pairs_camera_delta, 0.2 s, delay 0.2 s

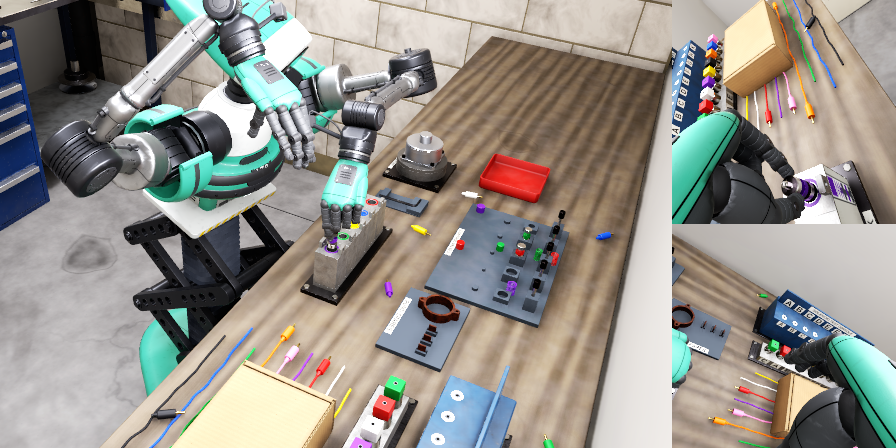R -88 -127 1052, -7 82 57, 78 40 -48, 96, tips 15 -12 123, 21 106 124, 4 106 125, -13 107 122, -28 104 102. L -6 13 1251, -6 81 59, 28 -55 79, 7, tips 15 -30 124, 16 -59 126, 7 -45 63, -10 -43 56, -22 -42 51. Base. Camera 1744, 7 -82 -57

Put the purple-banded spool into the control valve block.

R: position x=+0 y=+0 z=+0 thumb thumb_x=+0 thumb_y=+0 thumb_z=+0 | L: position x=+0 y=+10 z=+7 rotation rx=+0.0 ry=-0.1 rz=+0.0 grip=-7 thumb thumb_x=+2 thumb_y=-13 thumb_z=-3 index index_x=+2 index_y=+12 index_z=-4 middle middle_x=+0 middle_y=+0 middle_z=+0 ring ring_x=+0 ring_y=+0 ring_z=+0 little little_x=+1 little_y=+1 little_z=+1 | base forward=+0 left=+0 turn_left=+0.0
